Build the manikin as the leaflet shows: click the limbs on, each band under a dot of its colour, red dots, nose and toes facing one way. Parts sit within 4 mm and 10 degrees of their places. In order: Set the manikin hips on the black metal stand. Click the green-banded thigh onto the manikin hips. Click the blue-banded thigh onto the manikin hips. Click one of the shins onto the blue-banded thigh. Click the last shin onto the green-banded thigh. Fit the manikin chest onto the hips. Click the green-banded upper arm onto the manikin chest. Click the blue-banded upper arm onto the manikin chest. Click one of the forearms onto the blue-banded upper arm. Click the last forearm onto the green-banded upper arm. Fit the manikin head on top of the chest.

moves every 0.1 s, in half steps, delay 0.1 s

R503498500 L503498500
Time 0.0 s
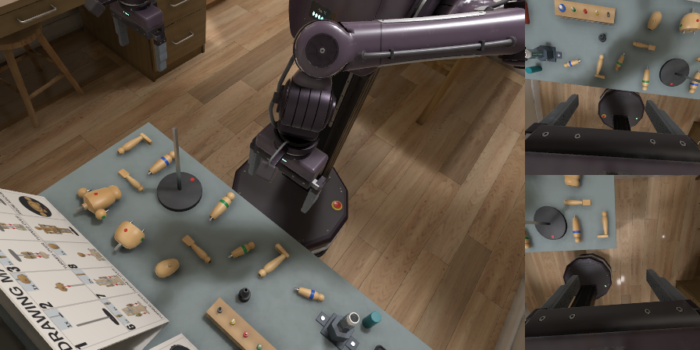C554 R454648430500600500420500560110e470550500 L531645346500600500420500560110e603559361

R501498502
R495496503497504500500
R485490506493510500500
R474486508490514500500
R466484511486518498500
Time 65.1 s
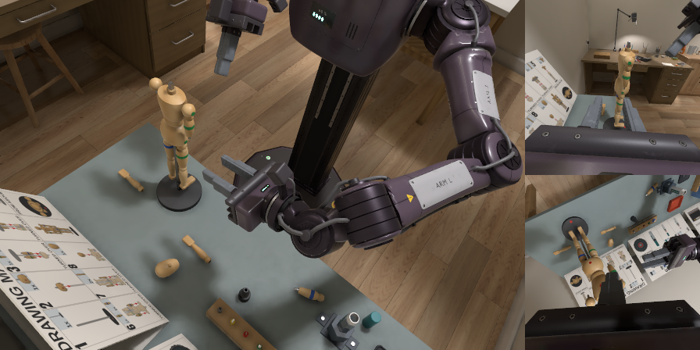C554 R500619390482577438561459432000e461562484 L501634348427525564566501575034e616616349

B501503500
B504512499
B509523497
B514535496
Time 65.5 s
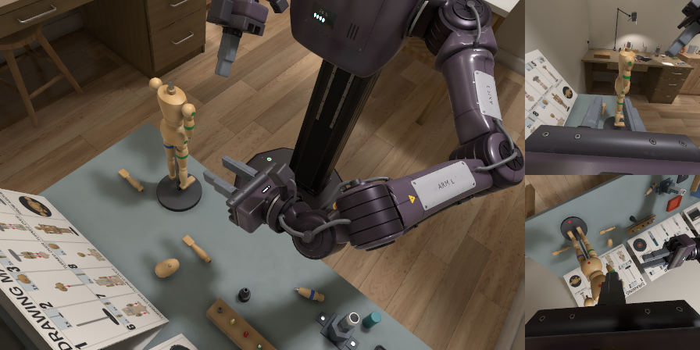C554 R501619387482577438561459432000e464562480 L502633345427526564566501575034e618616345

L509502492 B518545496
B520552495
B522555494
L502496506500500500500 B522557494
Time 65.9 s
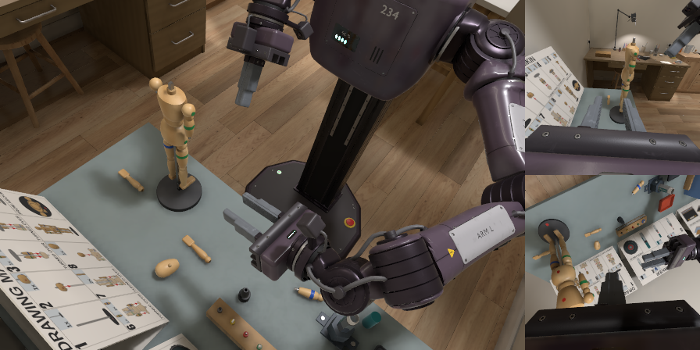C554 R514619366481577439560460431000e476562461 L514634324428525565567500574034e628616324

B521554494
B519549495
B516542496
B513533496
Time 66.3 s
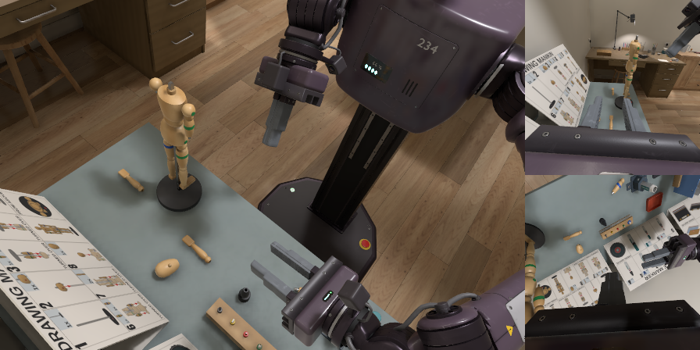C554 R525619346480577439559460430000e489562443 L524634304429525566568500573034e639616303

R497498509499500498500 L497498509 B509522497
B504510499
R496500508
hold
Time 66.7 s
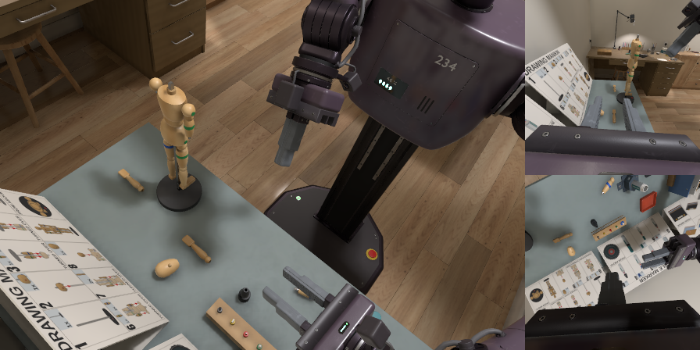C554 R527619341480577439558459429000e492562439 L526634300430525567569500573034e641617297

hold
hold
hold
hold
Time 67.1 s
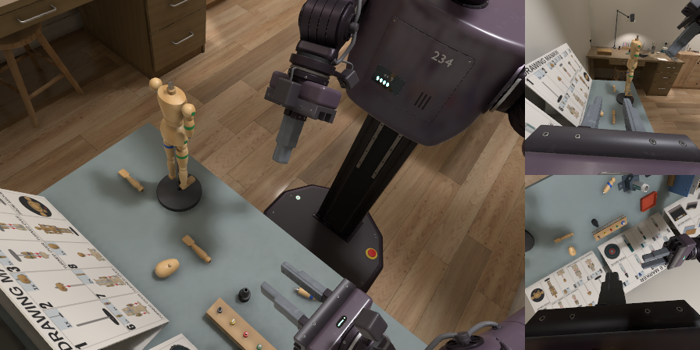C554 R527619342480577439558459429000e492562438 L526634300430525566569500573034e641617297

hold
hold
hold
R504514492504504495500
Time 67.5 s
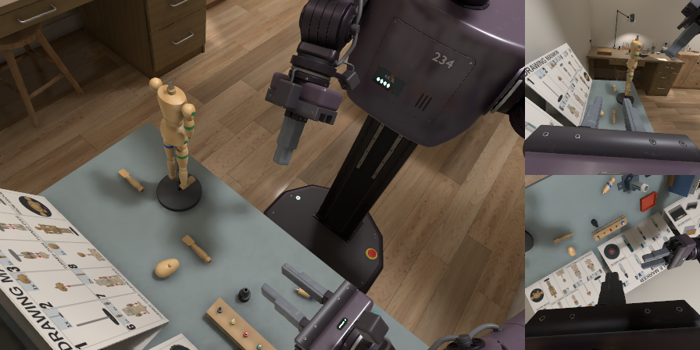C554 R527619342480577439558459430000e492562438 L526634300430525566569500573034e641617297

R510534479508508487500
R518558470511514480500
R526578467513518476500
R533590467514520475500
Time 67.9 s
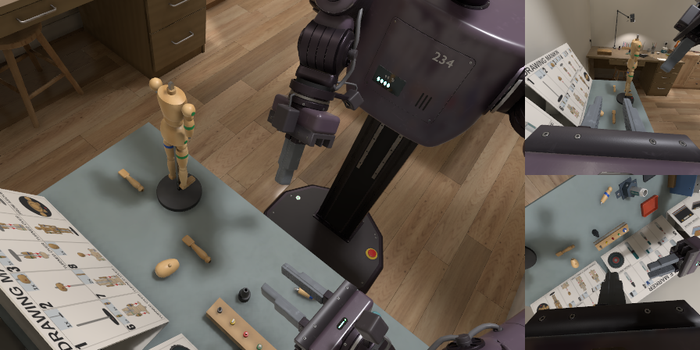C554 R531632335486584448545458421000e492565426 L526634300430525566569500573034e641617297

R538594466517524471536e509532418
R544594469518528470500e514536419
R547596472520532469500e518548417
R548596471524534468500e522556419
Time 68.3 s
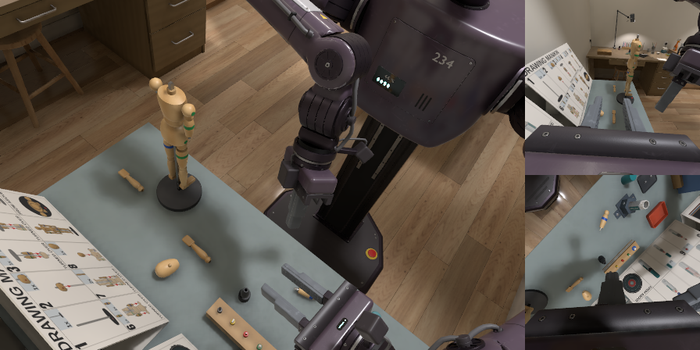C554 R540654328496593463517464408002e495573408 L526634300430525566569500573034e641617297

R550592470527534469500
R548590474527534472500
R544584476528532473500
R537576479526526477500
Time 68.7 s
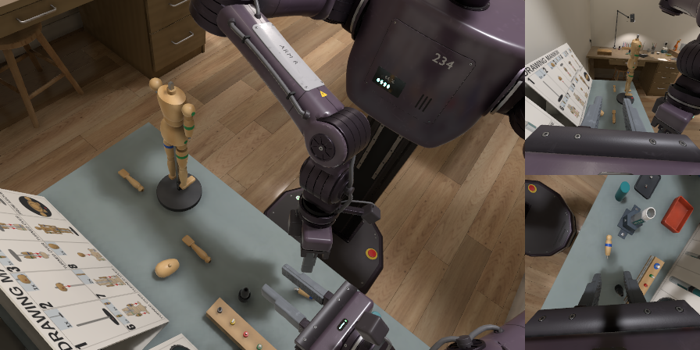C554 R550675321511598484486485402036e502587391 L526634300430525566569500573034e641617297

R530568484521522481500
R522558490514514488500
R515550494508508494500
R510538498503504498500
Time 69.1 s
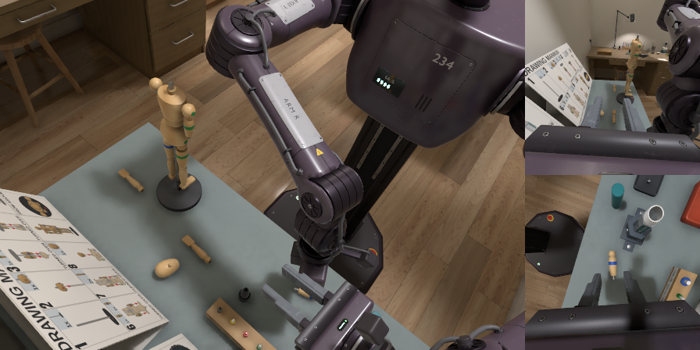C554 R556689318519598494473500404036e508598384 L526634300430525566569500573034e641617297

R506526501
R501514502
hold
hold
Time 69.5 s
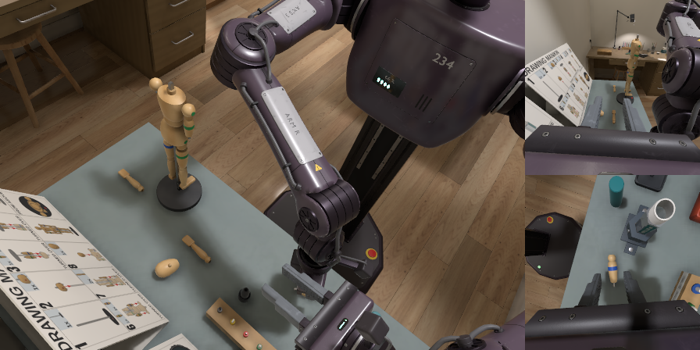C554 R557693317519598494473500404036e509600383 L526634300430525567569500573034e641617297

hold
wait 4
R501518502e509506492
R506538501e513520491
R508542501e513528491
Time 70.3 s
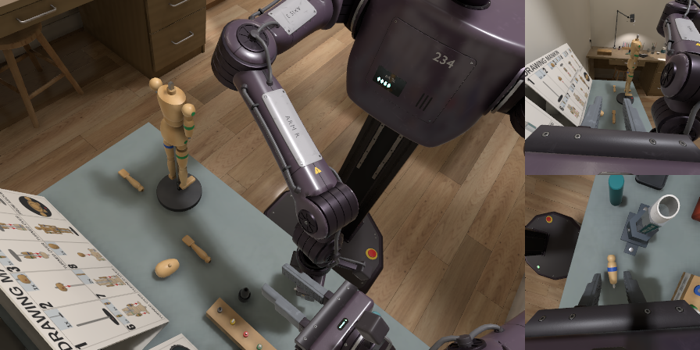C554 R557697317519598494473500404036e510602382 L526634300430525566569500573034e641617297

R506540501e513526494
R506530501e513516491
R506522501499502498464
R501508502
